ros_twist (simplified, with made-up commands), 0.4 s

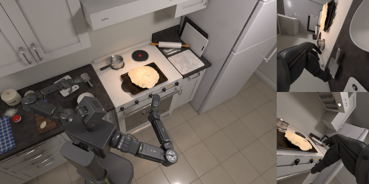R 531 -227 192, 58 24 -78, 78 13 62, 81, tips 13 -11 103, 18 89 104, 3 89 105, -11 90 102, -23 87 86. L 478 454 136, 46 33 -82, -73 66 -15, 35, tips 13 -7 93, 13 -72 94, 5 -37 62, -9 -34 55, -18 -33 50. Base. Camera -257 -445 1465, 53 24 -82, 41 -91 0

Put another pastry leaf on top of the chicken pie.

right_twist: {linear: {x: 0.000, y: -0.001, z: 0.000}, angular: {x: 0.00, y: 0.00, z: 0.00}}
right_gripper: {position: 0.081}
right_thumb: {thumb_x: 0.000, thumb_y: 0.000, thumb_z: 0.000}
right_index: {index_x: 0.000, index_y: 0.000, index_z: 0.000}
right_middle: {middle_x: 0.000, middle_y: 0.000, middle_z: 0.000}
right_ring: {ring_x: 0.000, ring_y: 0.000, ring_z: 0.000}
right_little: {little_x: 0.000, little_y: 0.000, little_z: 0.000}
left_twist: {linear: {x: 0.000, y: 0.000, z: 0.000}, angular: {x: 0.00, y: 0.00, z: 0.00}}
left_gripper: {position: 0.035}
left_thumb: {thumb_x: 0.000, thumb_y: 0.000, thumb_z: 0.000}
left_index: {index_x: 0.000, index_y: 0.000, index_z: 0.000}
left_middle: {middle_x: 0.000, middle_y: 0.000, middle_z: 0.000}
left_ring: {ring_x: 0.000, ring_y: 0.000, ring_z: 0.000}
left_little: {little_x: 0.000, little_y: 0.000, little_z: 0.000}
cmd_vel: {linear: {x: -0.230, y: 0.044}, angular: {z: 0.540}}
